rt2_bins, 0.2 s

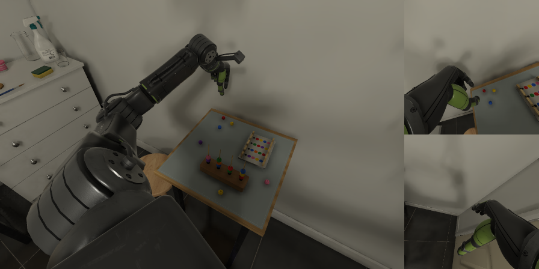R 465 -265 395, 0 0 -100, 100 0 0, 96, tips 15 -12 123, 21 106 124, 4 106 125, -13 107 122, -28 104 102. L 538 515 226, 12 -9 -99, -88 -48 -6, 16, tips 16 -25 125, 15 -69 126, 6 -44 74, -10 -40 66, -21 -40 59. Base. Head 51 46. Camera 73 64 635, 43 55 -72, 78 -62 0

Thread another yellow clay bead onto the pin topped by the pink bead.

0 128 128 128 128 128 128 0 128 128 128 128 128 128 128 128 128 128 128 128 128 128 128 134 113 126 120 134 120 214 128 128 128 128 128 128 128 128 128 128 128 128 128 128 128 128 128 128 128 128
